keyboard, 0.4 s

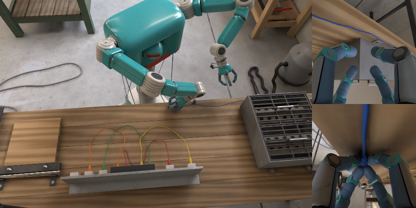R 103 1159 626, -63 77 -5, -49 -44 -75, 6, tips 0 -13 121, 14 0 121, 0 6 118, -7 0 118. L 444 1060 731, 46 76 -46, 12 46 88, 32, tips 0 23 123, 23 0 123, 0 -23 123, -23 0 123. Base. Camera 2015, 1 88 48, 100 -1 0

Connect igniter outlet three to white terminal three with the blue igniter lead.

R> d2 r12 s1 x6 thumb 0 3 -3 index -4 0 -5 middle 0 -2 -1 ring 2 0 -1
